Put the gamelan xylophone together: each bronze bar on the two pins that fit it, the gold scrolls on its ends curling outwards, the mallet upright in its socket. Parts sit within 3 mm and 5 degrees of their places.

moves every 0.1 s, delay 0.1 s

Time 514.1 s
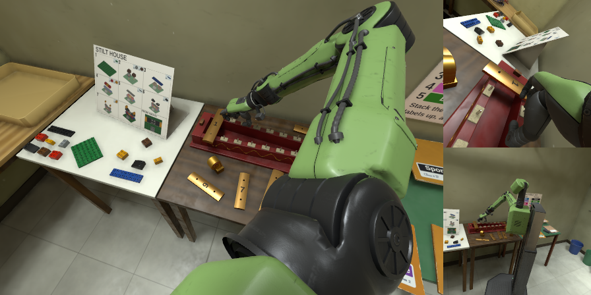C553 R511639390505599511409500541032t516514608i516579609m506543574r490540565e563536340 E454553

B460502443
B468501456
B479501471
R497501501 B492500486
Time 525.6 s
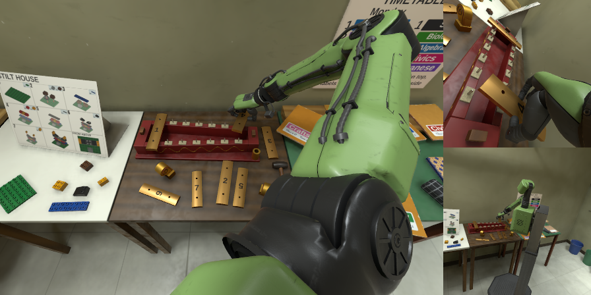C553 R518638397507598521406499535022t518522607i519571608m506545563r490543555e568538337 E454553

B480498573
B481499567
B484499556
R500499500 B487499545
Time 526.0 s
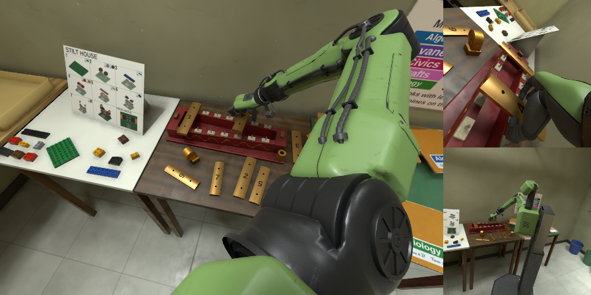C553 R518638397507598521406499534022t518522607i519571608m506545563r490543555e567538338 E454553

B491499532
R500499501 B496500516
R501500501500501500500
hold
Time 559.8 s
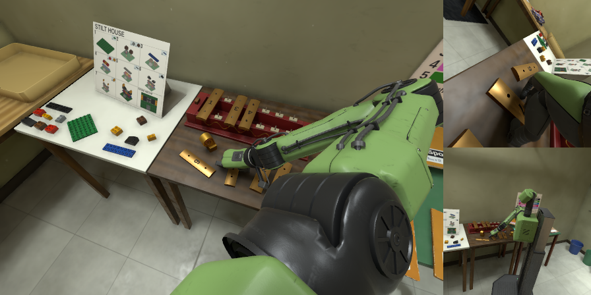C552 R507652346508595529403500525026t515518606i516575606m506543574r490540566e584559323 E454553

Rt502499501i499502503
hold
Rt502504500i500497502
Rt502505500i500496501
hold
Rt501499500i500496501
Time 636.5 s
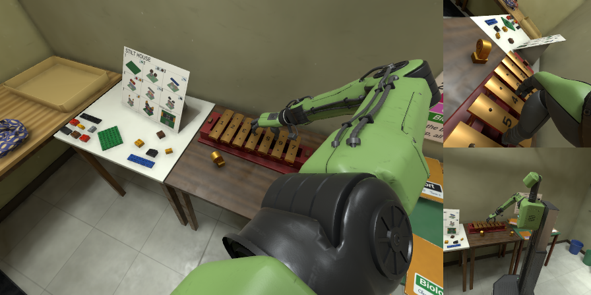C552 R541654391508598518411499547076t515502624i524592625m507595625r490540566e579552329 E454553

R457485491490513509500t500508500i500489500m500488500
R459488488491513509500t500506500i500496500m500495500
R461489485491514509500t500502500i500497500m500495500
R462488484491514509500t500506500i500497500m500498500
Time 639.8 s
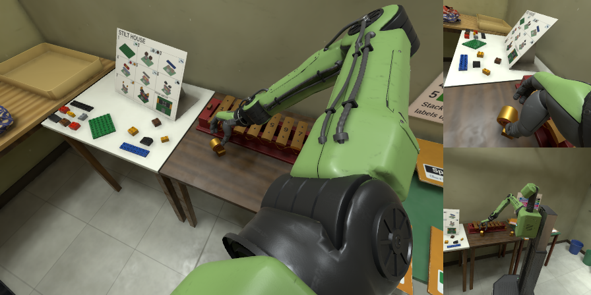C552 R494637372473595485452500588050t515514624i524580625m506580625r490540566e564536339 E454553

R499524501e499521501
R499524500e499522500
R499519500e501521500
R499511500e501513500
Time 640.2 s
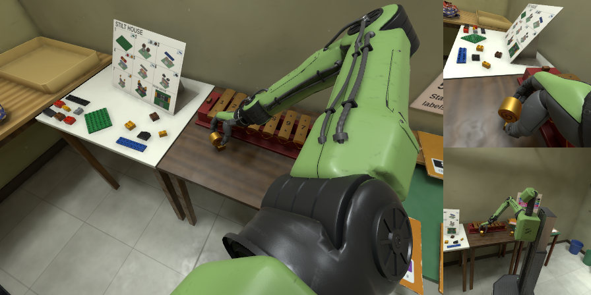C552 R494637372473595485452500588050t515514624i524580625m506580625r490540566e564535339 E454553

hold
hold
Rt500501500i500499500m500499500
Rt500505500i500495500m500495500
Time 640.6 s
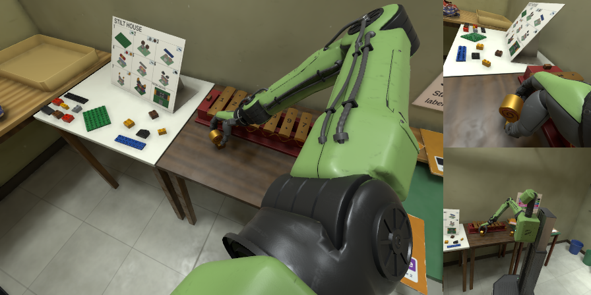C552 R494636372473595485452500588050t515514624i524580625m506580625r490540566e564536339 E454553

Rm500495500
Rt500505500i500495500m500495500
Rt500504500i500495500m500495500
Rt500504500i500495500m500495500
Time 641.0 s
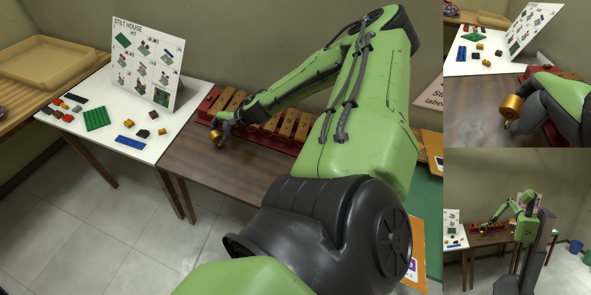C552 R494636372473595485452500588040t515519624i524574626m506574625r490540566e564536339 E454553

Rt500504500i500495500m500495500
Rt500504500i500494500m500495500
Rt500504500i500494500m500495500
Rt499500500i500499500m500497500
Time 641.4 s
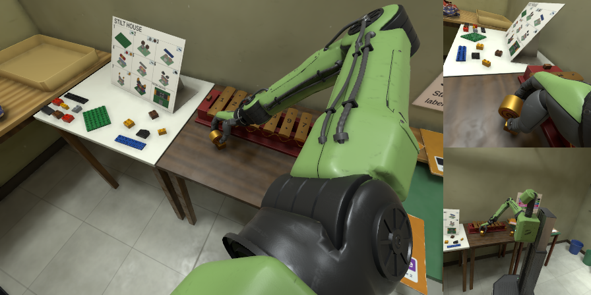C552 R494636372473595485452500588030t515523625i524568626m506568626r490540566e564536339 E454553

Rt501518495i499492497m499492496r500500499
Rt503535487i498484494m499485493r500500497
Rt506545479i497478492m499480490
Rr500500497
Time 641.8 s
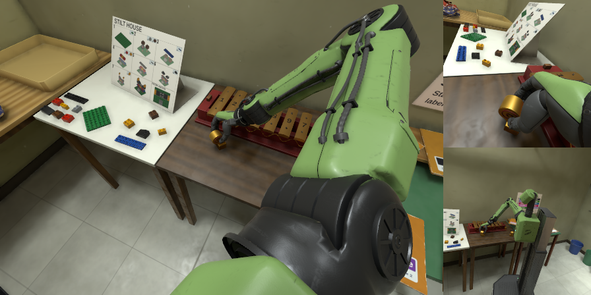C552 R494636372473595485452500588026t515525624i524566625m506566625r490540564e564536339 E454553

Ri497477492m499479491r500500497
Rm499479490
Rr500500497
hold
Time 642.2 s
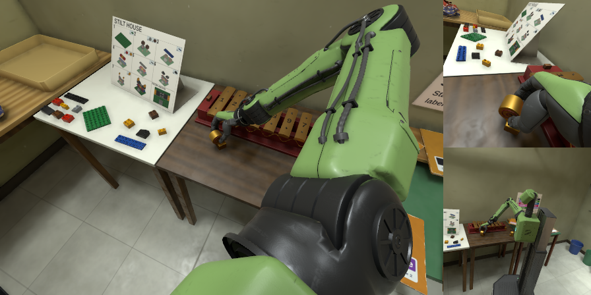C552 R494636372473595485452500588025t515526624i524567625m506567625r490540561e564537339 E454553

R500498500i496477491m499478490r500501497
R500493500e500493500
R500486500e500487500
R500480499r500501498e501482499
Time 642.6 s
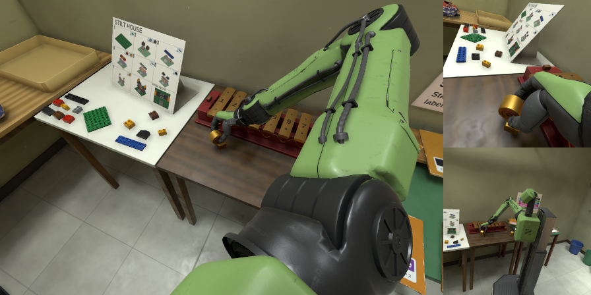C552 R494636372473595485452500588025t515526624i524566625m508567625r490541558e564537339 E454553

R500474499e502479499
R500471499e502478499
R501472499e502478499
R502473499e501478499
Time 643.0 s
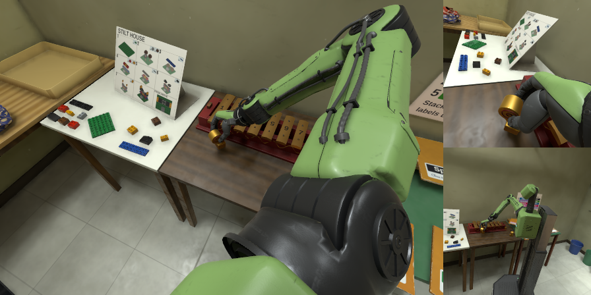C552 R493636372472595486452499588025t515526624i523566625m508567625r490542556e565538339 E454553

R502475499e500478500
R502474499e500478500
R502474499e500478500
R502474499e500478500
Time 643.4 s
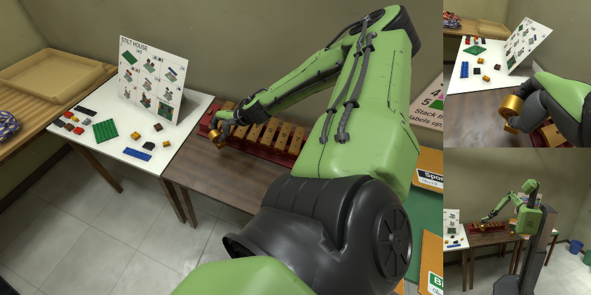C552 R493636372472595486452499588025t515526624i523566625m508567625r490542556e565538339 E454553

R502474499e500478500
R502474499e500478500
R502476499e500478500
R502479499e499478501
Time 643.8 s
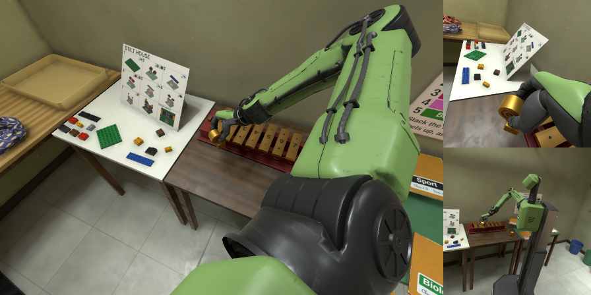C552 R493636372472595486452499588025t515526624i523566625m508567625r490542556e565538339 E454553

R502486499e499483501
hold
hold
R499500500
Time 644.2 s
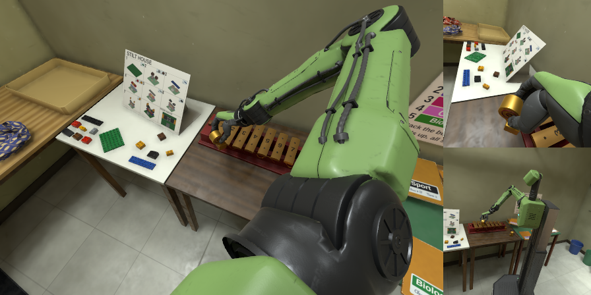C552 R494637372473595485452500588025t515526624i523566625m508567625r490542556e565537339 E454553

R499499500
hold
B501500499
B508500493
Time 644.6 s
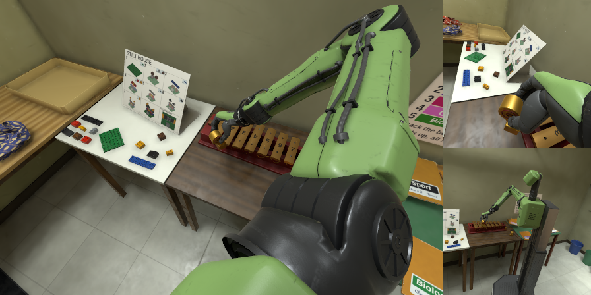C552 R494636372473595485452500588025t515526624i523566625m508567625r490542556e564537339 E454553

B520500482
B535499465
R498502503 B548497449
B556496441
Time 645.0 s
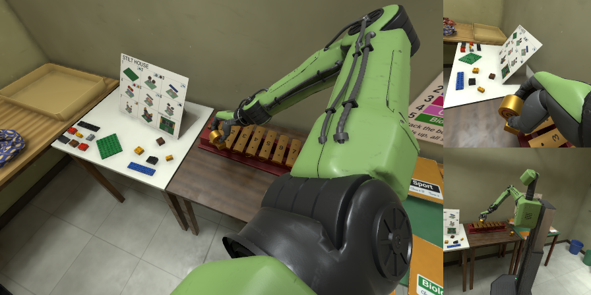C552 R494636372473595485452500588025t515526624i523566625m508567625r490542556e564537339 E454553

B560495440
R501500500 B561495441
B557495446
B549496454
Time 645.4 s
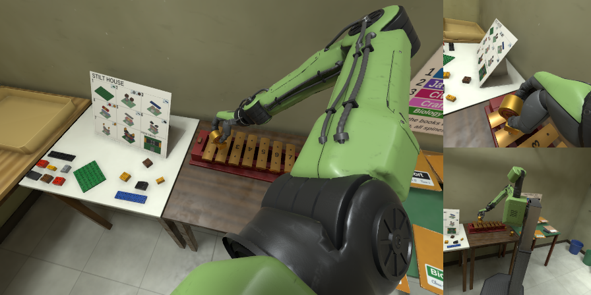C552 R494637372473595485452500588025t515526624i523566625m508567625r490542556e565537338 E454553

Rt507543479r500501500 B538497465
R501498498 B524497480
B510498492
R500497497
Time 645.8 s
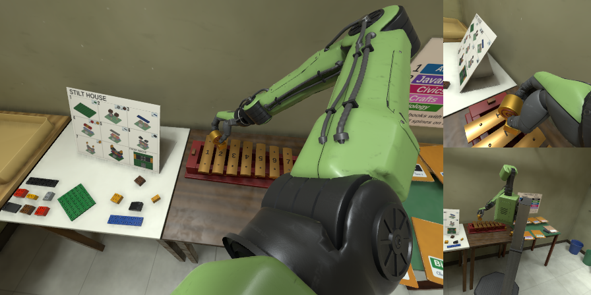C553 R494637372473595485452500588025t517526624i523567625m508566625r490543556e565537338 E454553

hold
R500499499
hold
hold
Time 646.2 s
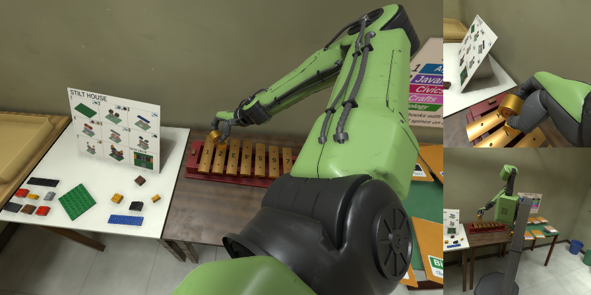C552 R494636372473595485452500588025t517526624i523567625m508566625r490543556e564536340 E454553

hold
hold
B500500500
R500494500e500494500
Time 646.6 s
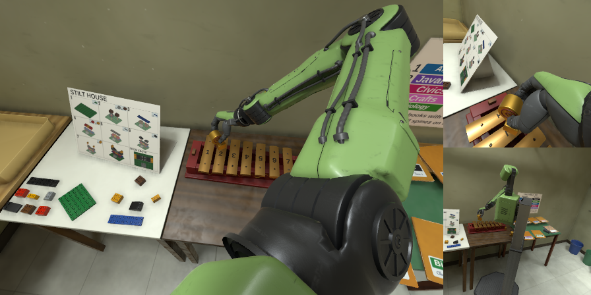C552 R494636372473595485452500588025t517526624i523567625m508566625r490543556e564537340 E454553

R500486500e500486500
R500479499e500480500
R500480499t504543479e500481500
R500486499e501487500
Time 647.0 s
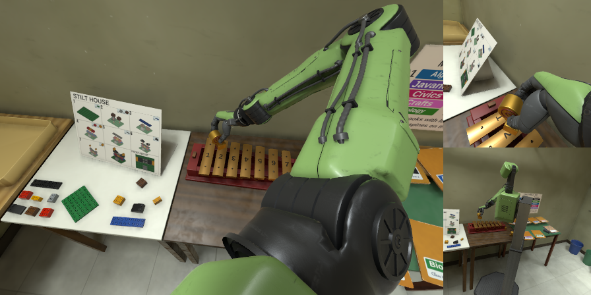C552 R494636372473595485452500588025t517526624i523567625m508566625r490543556e564538339 E454553

hold
hold
hold
hold
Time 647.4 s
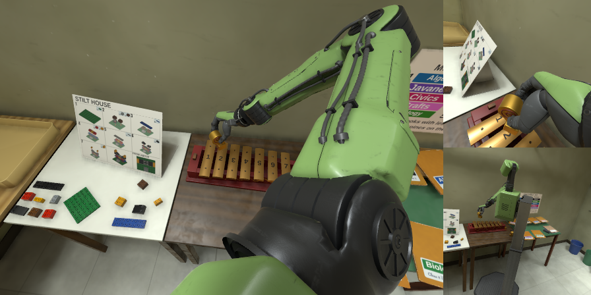C552 R494637372473595485452500588025t517526624i523567625m508566625r490543556e564537339 E454553

hold
R502499498502503503500
R504500497505505506500
R506501494507508509500
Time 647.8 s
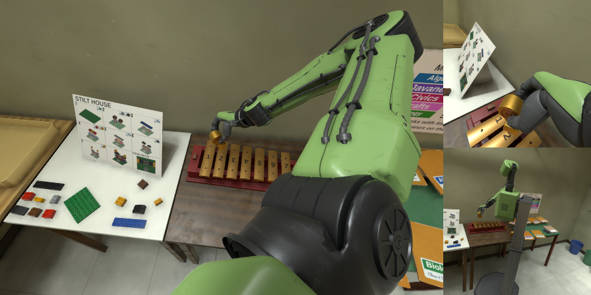C552 R495636371470595488454497589025t517526624i523567625m508566625r490543556e567538338 E454553

R505504493508510510500
R501507493509512509500
R495509495508513508500
R490511497507513506500
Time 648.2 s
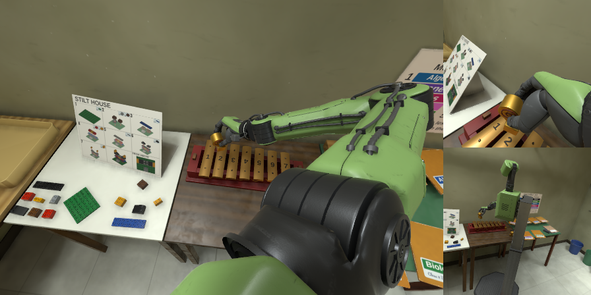C552 R495638370457590505470481593025t517526624i523567625m508566625r490543556e582561324 E454553

R485514499505513504500
R479517502503514502500
R473518505499515500500
R466520507495515498500
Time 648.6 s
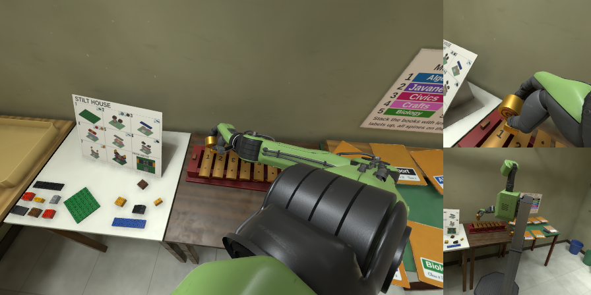C552 R488645371455587519490474596025t517526624i523567625m508566625r490543556e579595304 E454553

R462521510491513496500t503543479i498478492
R461521511488511495500
R465518511487508495500
R473514509488506496500
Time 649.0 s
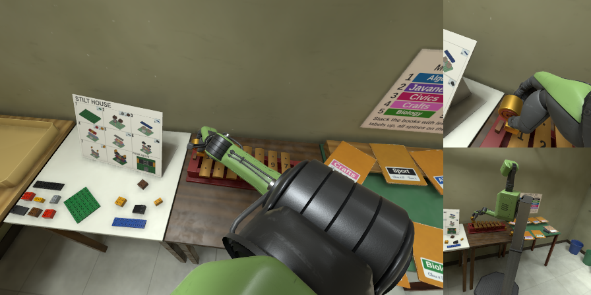C552 R473654375464592513507489599025t515526624i526566625m509567625r490543556e550620297 E454553

R482510506491504497500t506543480i495480493m496477489
R491506503495502498500
hold
Rt507543479i497478491m501480490
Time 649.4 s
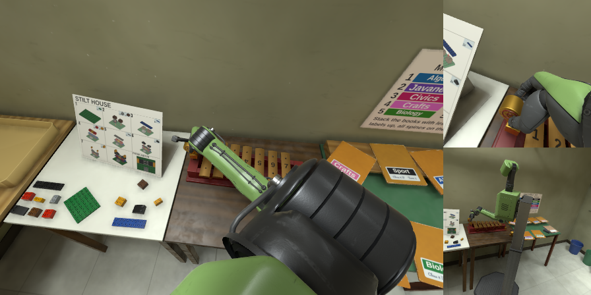C552 R466658376468595504512499599025t514526624i523567626m503566625r490543556e534623299 E454553

R500499500
hold
R499499501501499500500
R499499501502498501500
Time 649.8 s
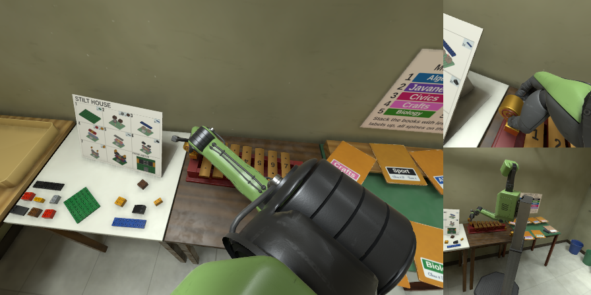C552 R466658377468595505511499599025t515526624i523567625m504566625r490543556e533623299 E454553

hold
hold
hold
hold
R500502500
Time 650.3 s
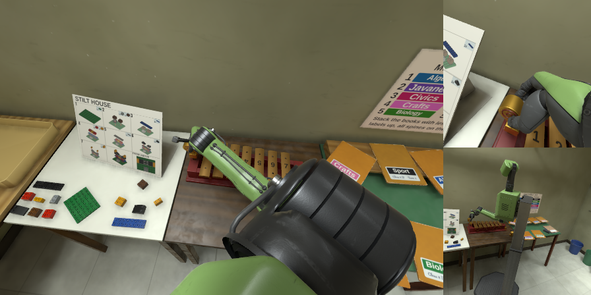C552 R466658377467594506510497599025t515526624i523567625m504566625r490543556e534623299 E454553

R500508500e500509500
R500516499t504543479m501480491e500518500
R500520499e500522500
R500519500e500520500
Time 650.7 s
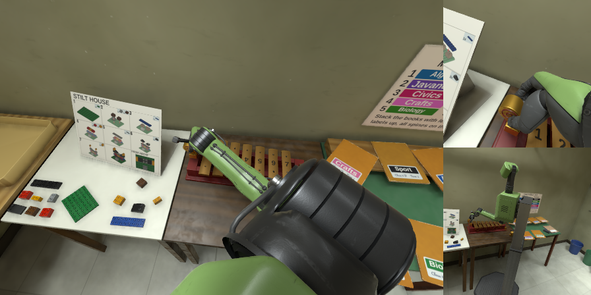C552 R466657377467594506510497599025t516526624i523567625m505566625r490543556e534622299 E454553

R501516501e500514500
hold
hold
hold
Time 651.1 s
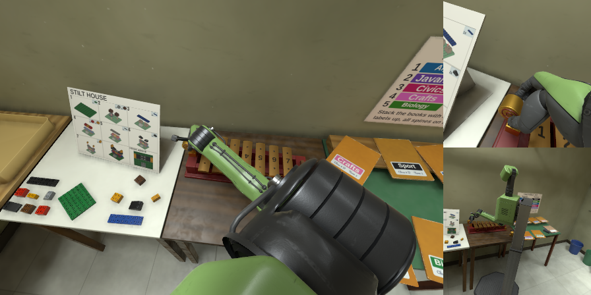C552 R465655377467594506510497599025t516526624i523567625m505566625r490543556e533623300 E454553

R502507501
R502503501e501496499
R501500501e501492499
R501499501
hold
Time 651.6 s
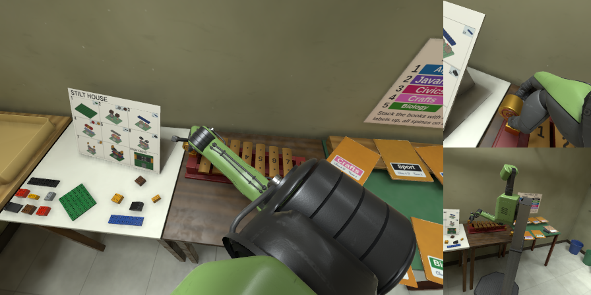C552 R465657377467594506510498599025t515526624i523567625m505566625r490543556e534623299 E454553

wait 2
Rt502531488i499484495m500485494
Rt500510498i500495499m500496499
Rt500499500i500501500m500501500
Rt500498500i499503500m500502500
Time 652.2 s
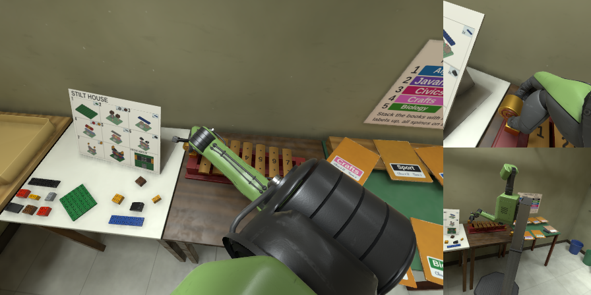C552 R466657377467594506510498599027t515525624i524567625m505567625r490543556e534623299 E454553

Rt500498500i499504500m500503500
Rt500496500i500504500m500504500
Rt500490500i500510500m500510500r500498505
Rt500492500i500507500m501509500r500497506
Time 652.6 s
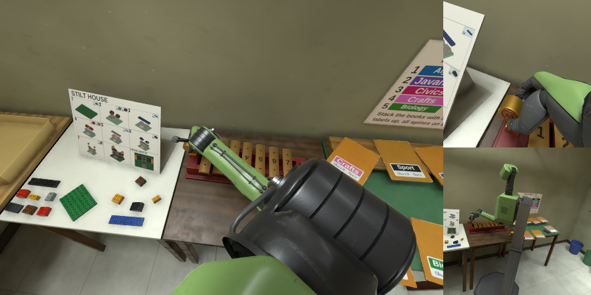C552 R466657377467594506510497599036t515521624i523572625m505571625r490543556e534623299 E454553

Rt500495500i500505500r500497507
Rr500499505
Rt500501500r500500504
hold
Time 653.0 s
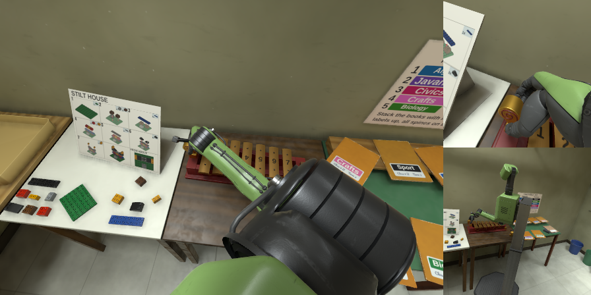C552 R466657377467594506510497599049t515514624i523578625m506579625r490540564e534623299 E454553

hold
R500499500
R500494500e500494500
R500486500e500485500
R500478500e500479500
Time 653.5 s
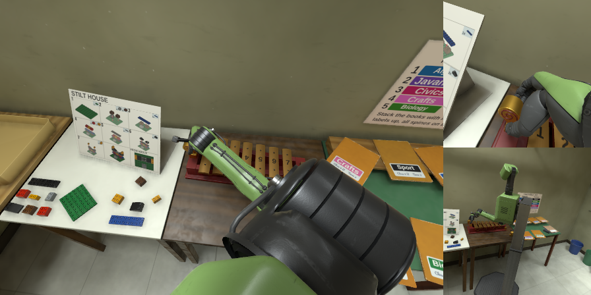C552 R466657377467594506510497599048t515515624i523578625m506579625r490540566e534623299 E454553

R500474500e500477501
R500472500e500477501
R500474500e500477501
R500480500e500478500
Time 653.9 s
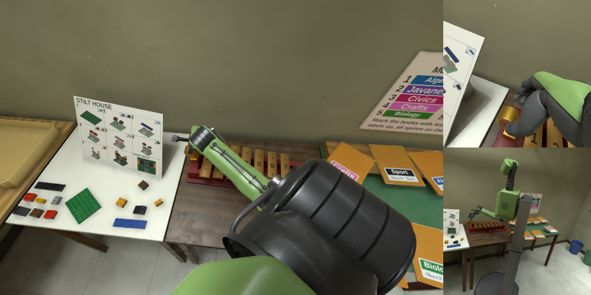C552 R466656377467594506510497599048t515515624i523578625m506579625r490540566e534623300 E454553

R500487500e500482499
hold
hold
hold
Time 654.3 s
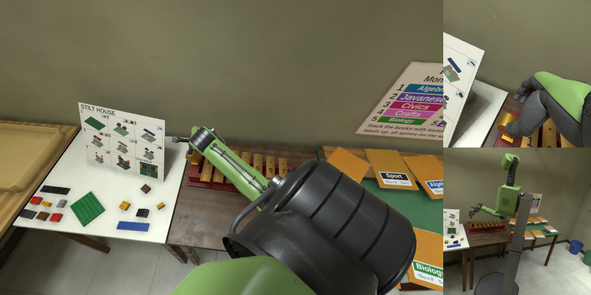C552 R466658377467594506510497599048t515515624i523578625m506579625r490540566e534623299 E454553

hold
hold
B497500498
B486500491
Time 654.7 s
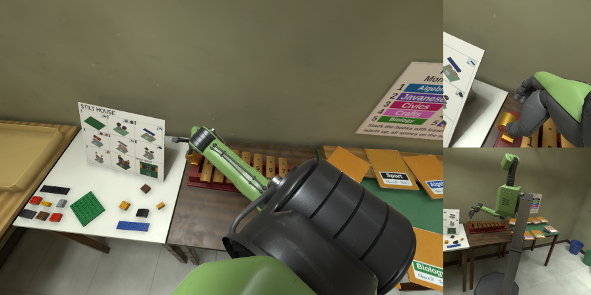C552 R466658377467594506510497599048t515515624i523578625m506579625r490540566e534623299 E454553

B471501480
R504498498 B458501469
B451502466
B454501468
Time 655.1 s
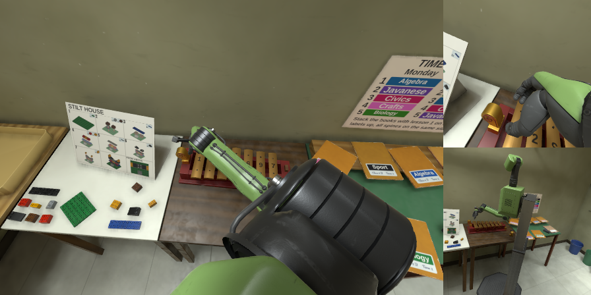C553 R466658377468594505510498599048t515515624i523578625m506579625r490540566e535623298 E454553

R500500500500500500500 B465501476
R496501502 B482500488
hold
R495502503
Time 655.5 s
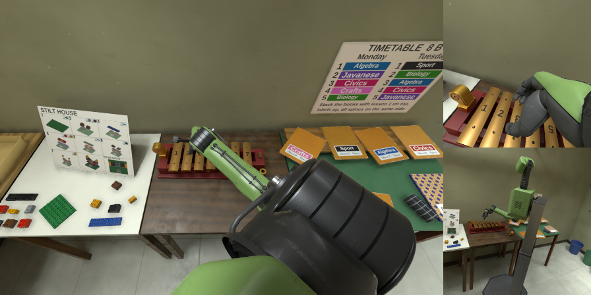C552 R465657378467594506510497599048t515515624i523578625m506579625r490540566e533623301 E454553

hold
hold
hold
hold
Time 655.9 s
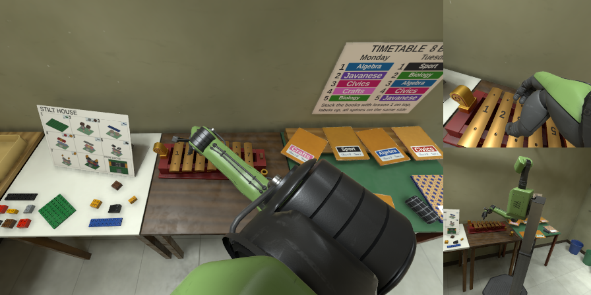C553 R466657377467594506510498599048t515515624i523578625m506579625r490540566e534623299 E454553

hold
R510501494499501498500t500498500i500502500m500501500
R523501486499502496500t500494500i500506500m500506500
R535500480498503494500
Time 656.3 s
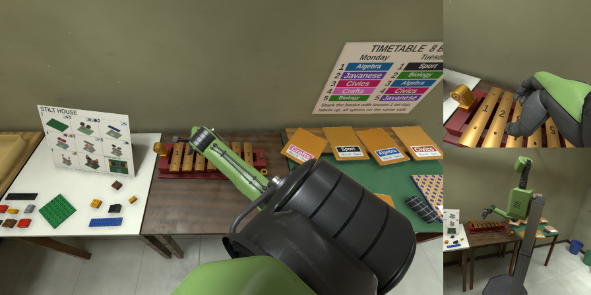C553 R468658376468595505511498599049t515515624i523579625m506579625r490540566e536623298 E454553

R540500476498503492500
R541501475497503491500
R541501475497504491500
R541501475497504491500
